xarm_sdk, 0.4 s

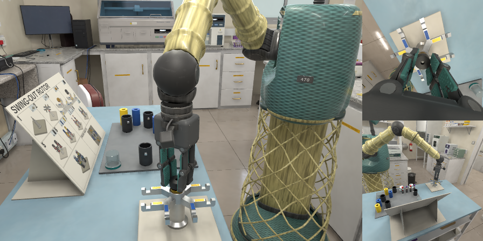R 931 -218 139, -1 0 -100, -9 -100 0, 29. Camera 1387 5 475, -84 -40 -37, -43 90 1
arm.set_servo_cartesian([930.5, -218.5, 139.3, -179.9, 0.3, -5.1])
arm.set_gripper_position(219)

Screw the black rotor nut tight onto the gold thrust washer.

arm.set_servo_cartesian([930.8, -218.7, 139.9, -180.3, -0.3, -54.7])
arm.set_gripper_position(147)
